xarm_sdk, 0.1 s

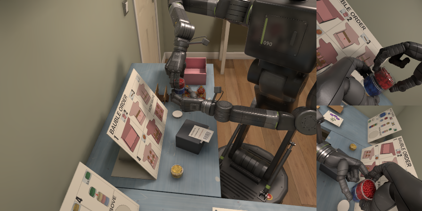R 359 -281 231, -2 -1 -100, 95 31 -2, 44, tips 15 17 124, 23 76 125, 5 75 125, -10 43 56, -22 42 51. L 363 -276 189, -38 -92 -1, -92 38 0, 46, tips 14 -14 124, 23 -74 126, 6 -74 125, -10 -38 58, -22 -42 51. Base. Camera 999 294 829, -50 -58 -64, -71 70 -7
right.set_servo_cartesian([359.0, -281.2, 231.3, -178.6, 0.2, 107.9])
right.set_gripper_position(390)
right.move_thumb(15.1, 16.9, 124.3)
right.move_index(23.5, 76.5, 125.3)
right.move_middle(5.4, 75.4, 124.9)
right.move_ring(-10.1, 43.0, 55.9)
right.move_little(-21.9, 41.6, 51.4)
left.set_servo_cartesian([362.7, -276.3, 188.6, -179.7, -89.6, -112.6])
left.set_gripper_position(404)
left.move_thumb(14.5, -13.9, 124.3)
left.move_index(22.9, -74.5, 125.5)
left.move_middle(6.0, -74.4, 125.4)
left.move_ring(-10.0, -37.9, 58.4)
left.move_little(-21.9, -42.1, 50.9)
base.move(0.0, 0.0, 0.0)

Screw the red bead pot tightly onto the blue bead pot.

right.set_servo_cartesian([358.5, -281.4, 230.2, -178.8, 0.7, 84.4])
right.set_gripper_position(258)
right.move_thumb(17.4, 48.5, 115.3)
right.move_index(21.7, 59.0, 121.5)
right.move_middle(5.4, 59.0, 120.0)
right.move_ring(-10.3, 43.3, 55.6)
right.move_little(-21.2, 40.7, 52.2)
left.set_servo_cartesian([363.3, -275.5, 189.3, -161.5, -89.6, -130.7])
left.set_gripper_position(270)
left.move_thumb(17.0, -41.5, 118.2)
left.move_index(22.4, -60.5, 122.5)
left.move_middle(5.8, -60.3, 120.7)
left.move_ring(-10.2, -37.8, 58.5)
left.move_little(-21.4, -41.5, 51.0)
base.move(-0.1, 0.1, 0.0)
